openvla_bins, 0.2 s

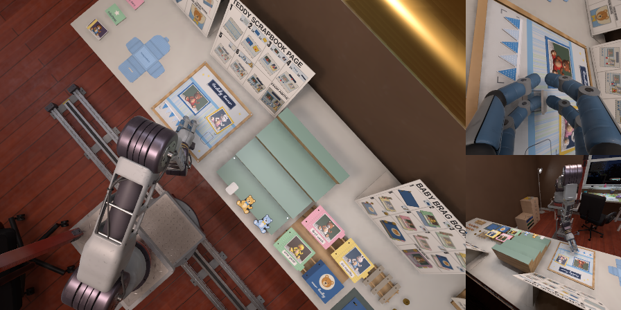R -198 -142 1158, 3 -72 69, 60 -54 -59, 5, tips 18 -11 146, 18 10 146, -18 11 146, -18 -9 146. Base. Camera 1192, -1 -6 -100

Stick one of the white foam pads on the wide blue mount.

130 126 129 110 104 131 46 128 126 128 128 130 128 128 129 128 128 124 128 128 128 128
